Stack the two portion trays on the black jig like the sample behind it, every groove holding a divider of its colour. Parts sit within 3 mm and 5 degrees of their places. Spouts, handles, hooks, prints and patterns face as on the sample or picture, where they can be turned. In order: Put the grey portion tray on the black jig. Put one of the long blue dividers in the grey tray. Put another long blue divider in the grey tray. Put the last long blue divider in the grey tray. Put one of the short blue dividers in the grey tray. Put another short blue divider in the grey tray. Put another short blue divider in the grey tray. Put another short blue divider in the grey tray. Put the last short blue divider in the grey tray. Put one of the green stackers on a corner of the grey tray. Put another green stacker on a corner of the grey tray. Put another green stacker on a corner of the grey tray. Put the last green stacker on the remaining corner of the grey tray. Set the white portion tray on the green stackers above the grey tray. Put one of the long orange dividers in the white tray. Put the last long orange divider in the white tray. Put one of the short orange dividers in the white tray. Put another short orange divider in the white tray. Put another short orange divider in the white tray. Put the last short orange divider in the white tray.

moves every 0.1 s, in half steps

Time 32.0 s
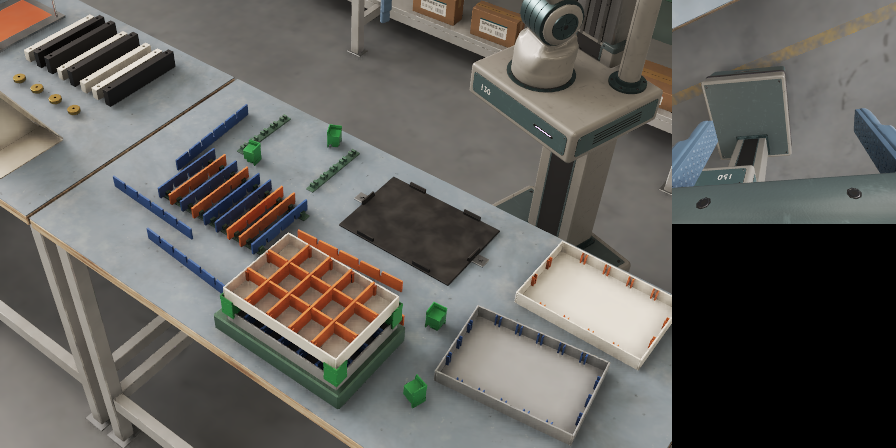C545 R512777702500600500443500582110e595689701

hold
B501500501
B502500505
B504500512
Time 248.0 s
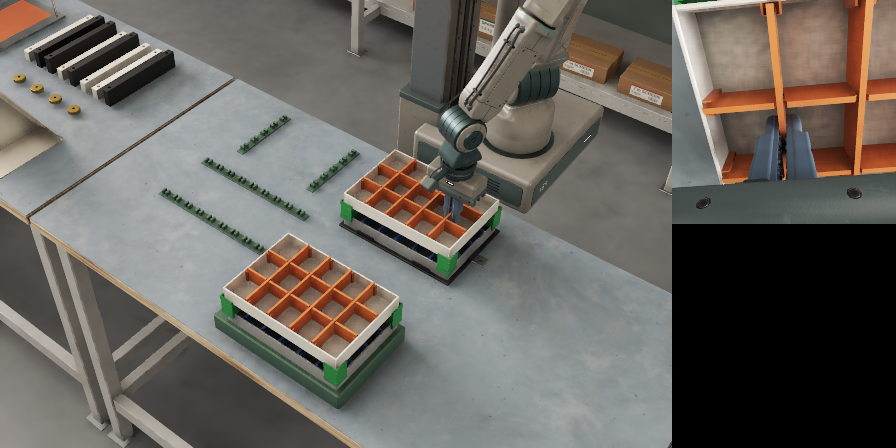C545 R552822577501600501422500562003e599695606

hold
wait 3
R500490500
R500476500
R500454500
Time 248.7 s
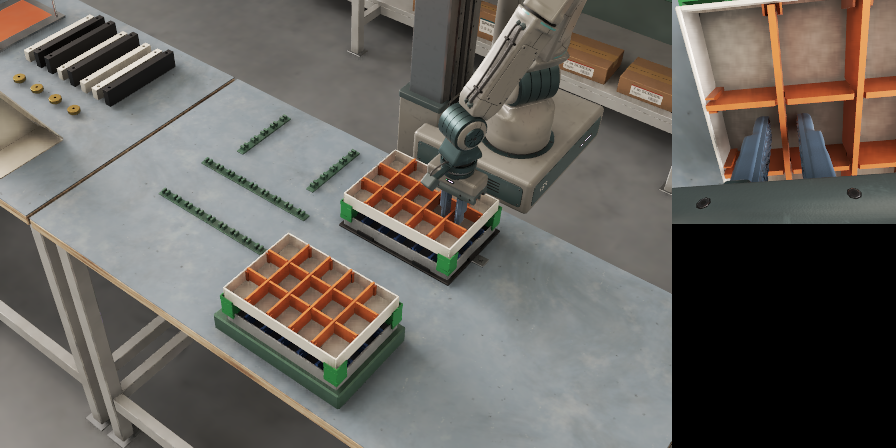C545 R551820577501600501422500562020e599694608

R500438500500500500518
R501422498
R503416499500500500535
R502420501
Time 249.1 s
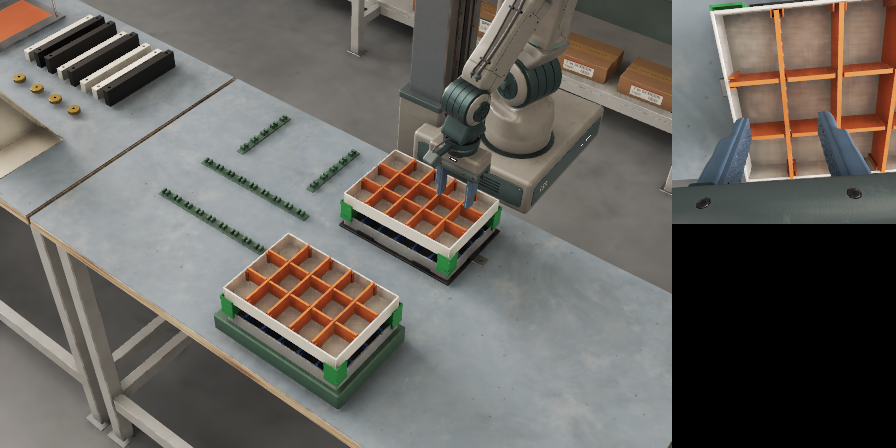C545 R552804576500600501422500562068e598689625

R501430503501500498512e408484621
R499448502e402496602
R496464500e432504566
R501482498e471504530
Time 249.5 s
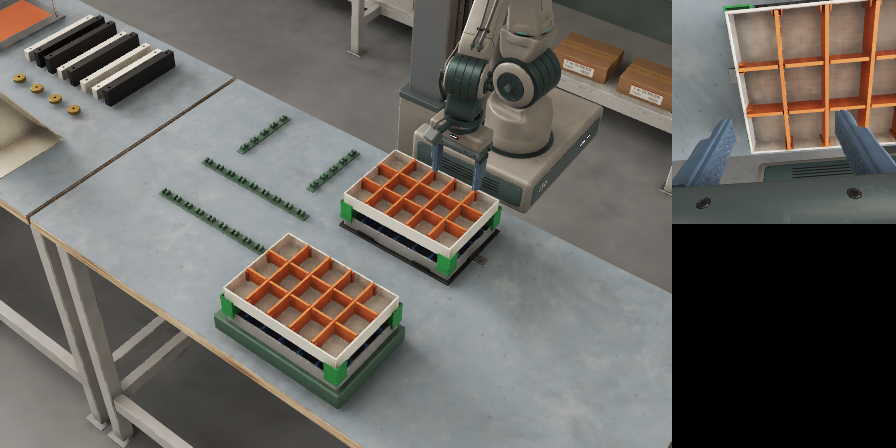C545 R551793577501600501422500562080e581687645

R503492499e490500511
R500498500
R500500500
hold
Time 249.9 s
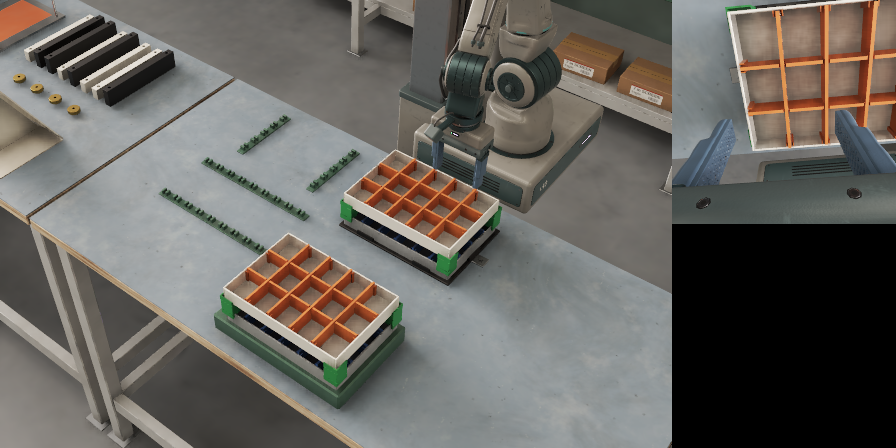C545 R551792577501600501422500562080e580687646

hold
hold
hold
hold
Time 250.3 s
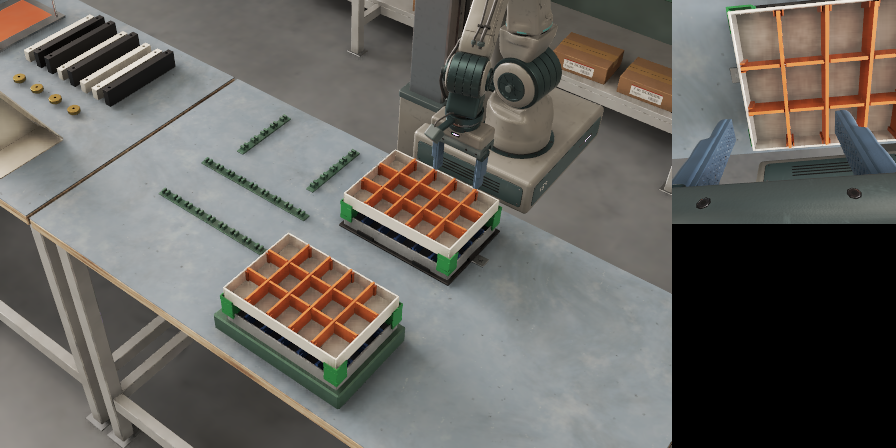C545 R552792577501600501422500562080e580687646

hold
hold
hold
hold
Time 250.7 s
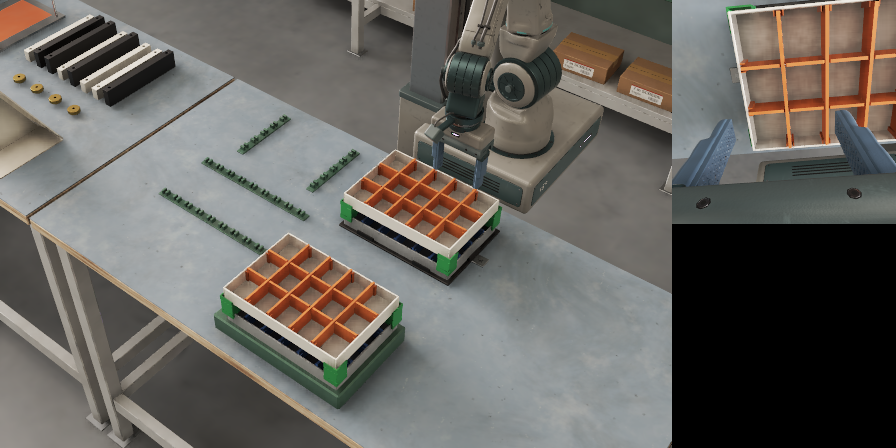C545 R552792577501600501422500562080e580687646

done
